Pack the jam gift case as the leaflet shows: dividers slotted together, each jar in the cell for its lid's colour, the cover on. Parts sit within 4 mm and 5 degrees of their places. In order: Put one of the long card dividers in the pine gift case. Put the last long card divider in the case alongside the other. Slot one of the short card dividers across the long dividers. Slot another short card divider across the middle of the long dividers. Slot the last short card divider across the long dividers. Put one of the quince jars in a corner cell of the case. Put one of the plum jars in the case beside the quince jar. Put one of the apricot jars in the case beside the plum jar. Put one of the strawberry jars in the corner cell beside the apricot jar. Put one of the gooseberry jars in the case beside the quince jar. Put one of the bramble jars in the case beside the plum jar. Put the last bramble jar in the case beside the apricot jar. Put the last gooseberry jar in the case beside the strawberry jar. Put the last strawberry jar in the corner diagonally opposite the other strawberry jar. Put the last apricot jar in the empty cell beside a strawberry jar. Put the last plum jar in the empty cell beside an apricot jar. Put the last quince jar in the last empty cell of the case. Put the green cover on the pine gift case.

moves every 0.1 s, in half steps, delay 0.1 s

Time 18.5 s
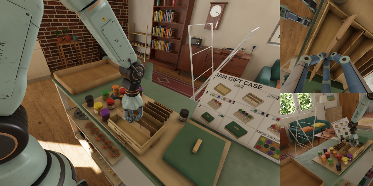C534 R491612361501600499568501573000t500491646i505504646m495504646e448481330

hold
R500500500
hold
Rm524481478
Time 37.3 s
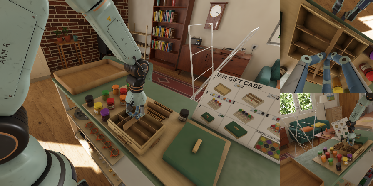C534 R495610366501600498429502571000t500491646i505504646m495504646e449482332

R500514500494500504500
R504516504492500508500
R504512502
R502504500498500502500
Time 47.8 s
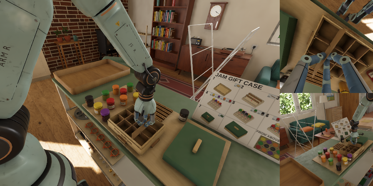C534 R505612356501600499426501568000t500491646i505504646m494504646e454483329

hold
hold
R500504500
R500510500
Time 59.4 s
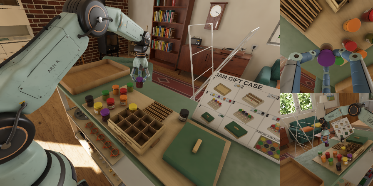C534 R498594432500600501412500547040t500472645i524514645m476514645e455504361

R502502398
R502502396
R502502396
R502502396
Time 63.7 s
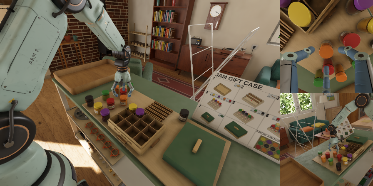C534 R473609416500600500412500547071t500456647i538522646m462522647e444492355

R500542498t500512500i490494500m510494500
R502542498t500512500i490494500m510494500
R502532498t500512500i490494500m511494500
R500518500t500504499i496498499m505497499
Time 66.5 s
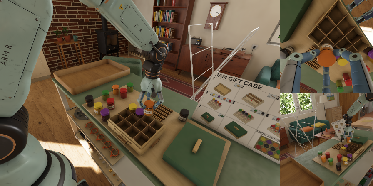C534 R510596372500600500412500547040t500472646i525514646m475514646e452483331

R500542500498500500500
R500552502
R500552502
R500552500
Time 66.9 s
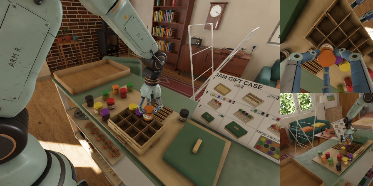C534 R510606372500600499412500547040t500472646i525514646m475514646e456487335

R500550500
R500540500
R498530500
R498514498
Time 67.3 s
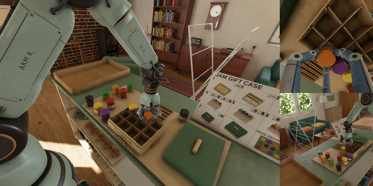C534 R510615372500600499412500547040t500472646i525514646m475514646e460490337

R500504500
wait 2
Rt500515494i482489492m518489492
R500500500t500505498i494496498m506496498
Rt500499500i501500500m499500500
R500496500t500497500i503502500m497502500
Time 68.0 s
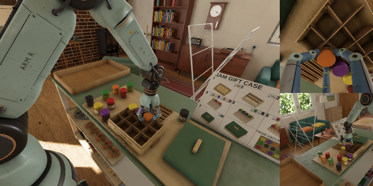C534 R510616372500600499412501547043t500471646i526515646m475515646e461491338

R500476500t500495500i504502500m496502500
R498456508t500486500i512507500m488507500
R478458537i510506501
R458474568
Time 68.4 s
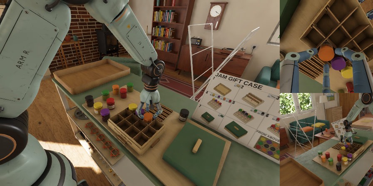C534 R508609375500600499412501547065t500459646i535520646m465520646e457488337

R449490585
R449498589m499501501
R449502587t500500501
R447502587
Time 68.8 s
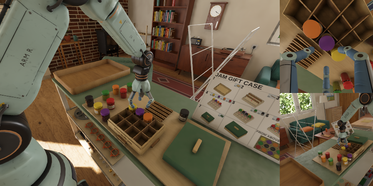C534 R497607394500600499412501547072t500456646i537522647m462522647e453489344

R447504587
R447504589502500500500
R447502589
R449502587
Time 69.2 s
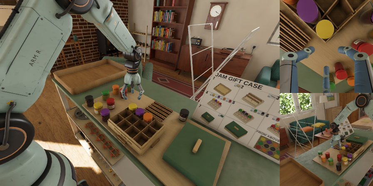C534 R485608413501600499412501547071t500456647i537522647m462522647e449494354

R449502587
R447504587
R451504579
R460502568
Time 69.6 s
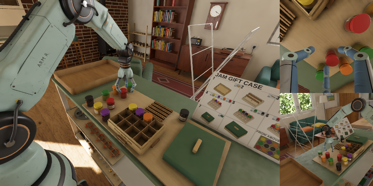C534 R474609432501600499412501547071t500456647i537522647m462522647e445501364

R476500539
R491500512
hold
hold
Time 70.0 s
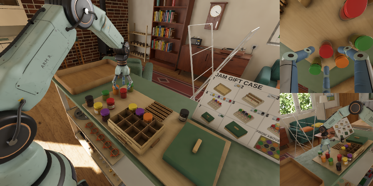C534 R470609437500600499412501547071t500456647i537522647m462522647e444503367

hold
R502522500t500506500i495497500m505497500
R502542498502500500500t500512500i489494500m511494500
R502544498t500513500i489494500m511494500
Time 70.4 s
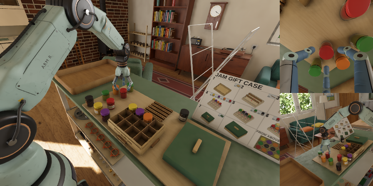C534 R471613437500600500412500547061t500462647i533519647m466520647e445505368

R500532498t500512500i490494500m511494500
R498518500t500507498i492495497m508495497
Rt500515494i482489492m518489492
R500502500t500515494i481489492m518490492
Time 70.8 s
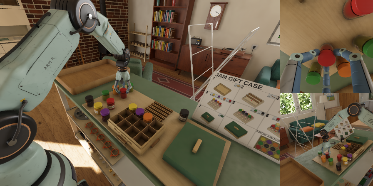C534 R471618437500600500412500547042t500471646i525514646m475514646e445506369

Rt500517494i480489491m520489491
R500496500t500519492i477487488m523487489
R500472500i477487489
R500444500t500517493m522487489
R500416500i478487489
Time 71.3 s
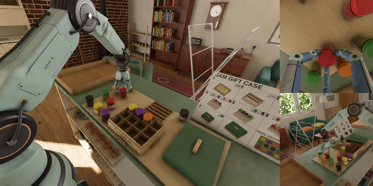C534 R471614437500600500412500547040t500473646i525515646m475515646e444503367

R504402494
R520416469
R539442442
R553470423m521488490
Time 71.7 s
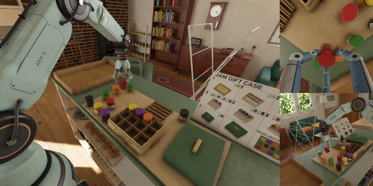C534 R474595432500600501412500547040t500473646i525514646m475514646e443494358

R557492413
R559502409
R559502411
R559502411
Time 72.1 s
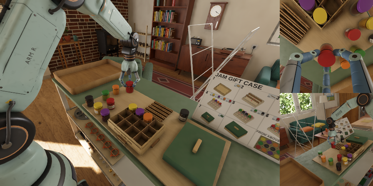C534 R487594413500600501412500547040t500473646i525514646m475515646e447488347

R557502411
R559500409
R559500409
R559502411
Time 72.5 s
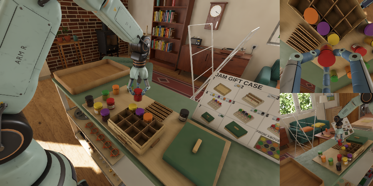C534 R500594393500600501412500547040t500473646i525514646m475515646e450485338

R559504411
R559502411498500500500
R557500413
R553500419
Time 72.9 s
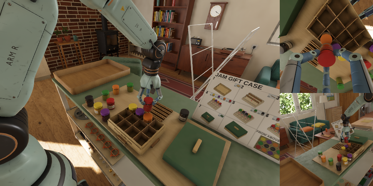C534 R511595376500600501412500547040t500473646i525514646m475515646e453484333

R544502430
R526502459
R509500486
R500498500
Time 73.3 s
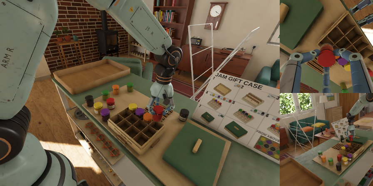C534 R521595362500600500412500547040t500473646i525514646m475515646e457484328

hold
R500502500
R500522500
R500542500
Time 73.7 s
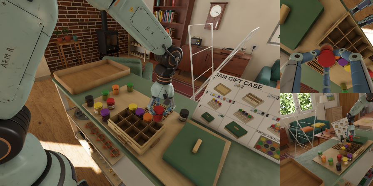C534 R521596362500600500412500547040t500473646i525514646m475515646e457484329

R502550500
R500552500
R498554500
R500550500
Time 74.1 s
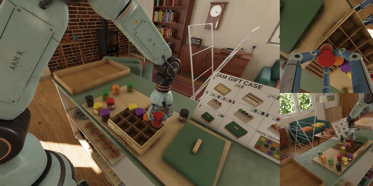C534 R521608362500600500412500547040t500473646i525514646m475515646e463489332

R500540500
R500530500
R500514500
hold
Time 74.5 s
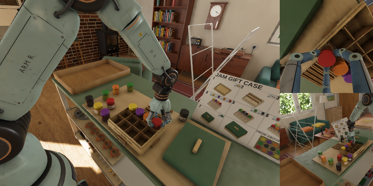C534 R521615362500600500412500547040t500473646i525514646m475515646e466492333

hold
Rt500513495i483490493m517491493
Rt500504498i494496498m506497498
Rt500499500i501500500m499500500
R500496500t500497500i503502500m497501500
R498474500t500496500i504503500m496503500
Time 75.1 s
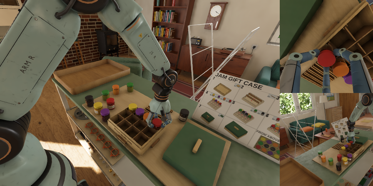C534 R521615362500600500412500547045t500470646i527515646m473515646e466492333

R492454508t500485500i513507500m488508500
R464458530i511506500m490506500
R435476554t500491500
R422490568m497501500
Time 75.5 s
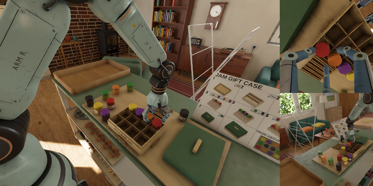C534 R513608368500600500412500547070t500456646i537522646m463522646e458487333

R420498571
R420502569
R418502569
R418502569
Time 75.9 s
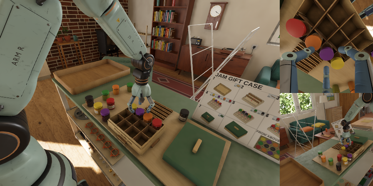C534 R495607383501600500412501547071t500456646i538522646m462522646e450485339

R420502569
R420502569
R420502569
R418502569
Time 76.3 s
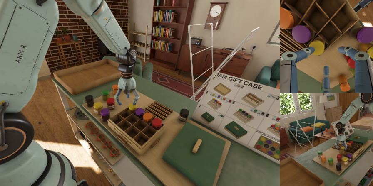C534 R477608399501600500412501547071t500456646i538522646m462522646e444486345

R420502569
R418502569
R418502569
R420502569
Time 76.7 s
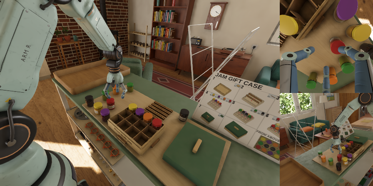C534 R461608412501600500412501547071t500456646i538522646m462522646e439487350

R422502568
R426502564
R437502554
R462500532
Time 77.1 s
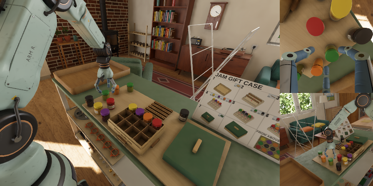C534 R445609426500600500412501547072t500456646i538522646m462522646e433491359

hold
hold
hold
R502522498t500505500i495497500m505497500
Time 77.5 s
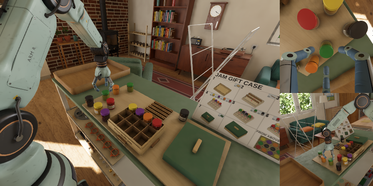C534 R442608429500600500412500547072t500456646i538522646m462522646e431493361

R502544498t500512500i490494500m510494500
R500544498i490494500m510494500
R500532500t500511500i490494500m510494500
R500516500t500502500i497499500m503499500
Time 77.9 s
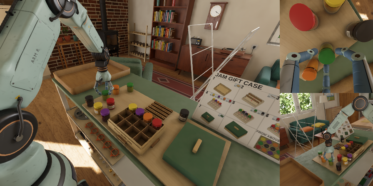C534 R442617428500600500412500547048t500469646i528516646m472516646e432496365

R500504500t500510497i488493496m512493496
Rt500518493i477487489m523487489
Rt500524490i470483484m530483484
R500496500t500522490i472484484m529484484
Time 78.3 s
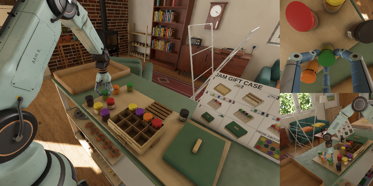C534 R442618428500600500412500547040t500473645i525514645m475514646e432496365

R500474500i473485485m528484484
R500448500t500520491i474485486m527485485
R500422500i474486487m526485486
R502410496t500519492i475486487
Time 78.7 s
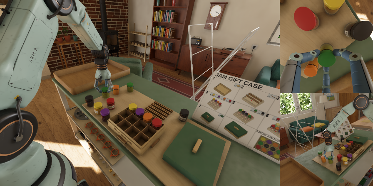C534 R442610428500600500412500547040t500473645i525514645m475514646e432494362

R517416477
R537436454m526486486
R552466437
R560490425
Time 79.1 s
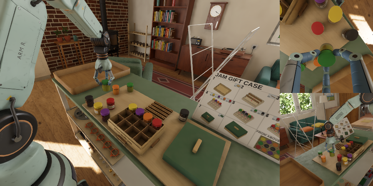C534 R449594419500600501412500547040t500473645i525514645m475514646e432484348

R563502421
R563504421
R563502420
R563502420
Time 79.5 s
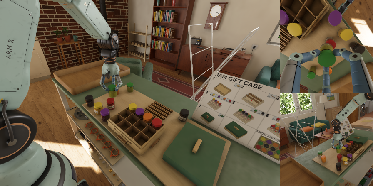C534 R463594402500600501412499547040t500473645i525514645m475514646e435479338

R561502421
R561504421
R556504427
R548502441
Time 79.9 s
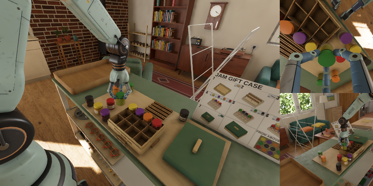C534 R476595385499600501412499547040t500473645i525514645m475514646e437477331

R528500466
R509500488
hold
Rt500518492i475487487
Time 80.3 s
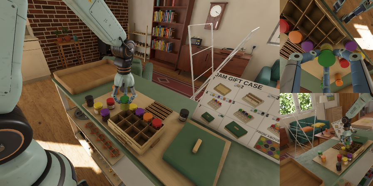C534 R480595381500600500412500547040t500473645i525514645m475514646e438477329

R500502500
R500522500
R500542500
R500550500
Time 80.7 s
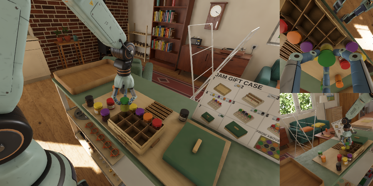C534 R480600381500600500412500547040t500473645i525514645m475514646e440478332

R500550500
R500552498
R500550498
R500542500
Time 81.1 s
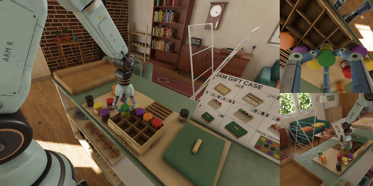C534 R480611380500600500412500547040t500473645i525514645m475514646e444481336

R500528500
R500514500
hold
hold
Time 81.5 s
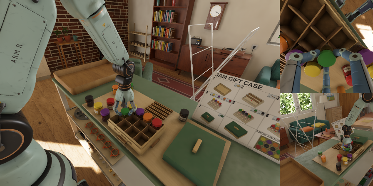C534 R480616381500600500412500547040t500473645i525514645m475514646e447484340

Rt500514494i480490491m520489490
R500500500t500505499i493496498m507496498
Rt500499500i501500500m499500500
R500496500t500497500i503501500m498501500
R498476502t500495500i504502500m496502500
R492456506t500486500i512507500m488507500
R461458520t500487501i510506501
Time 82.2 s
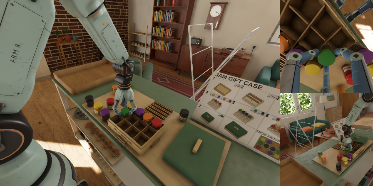C534 R480612381500600500412500547049t500468646i529516646m472516646e444482337

R428476538m492505501
R409490547
R405500549i501501500
R407502549
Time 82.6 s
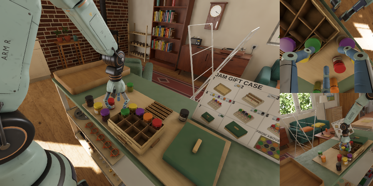C534 R464607389501600500412501547071t500456647i538521647m462522647e436480338

R407502549
R407504549
R407504549
R407504549500500502500
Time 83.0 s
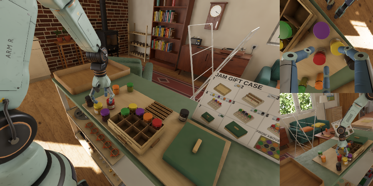C534 R443608399501600500412501547072t500456647i538522647m461522647e430481344

R407504549
R415504545
R430502538
R459502522
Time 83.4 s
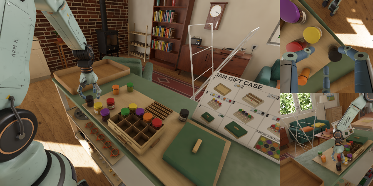C534 R424608410501600499412501547072t500456647i538522647m462522647e423484350

hold
R500500500
hold
R500504500t500506500i495497500m506497500
